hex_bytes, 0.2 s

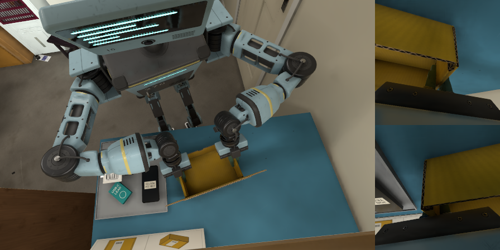R -91 775 76, 17 86 -47, 94 0 34, 9. L 125 755 139, 20 86 -48, 94 -3 33, 9. Base. Camera 798, -8 92 38, 100 9 0

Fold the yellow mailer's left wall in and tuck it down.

800800800800800800F0E8108048197E37F27FCF14800800800
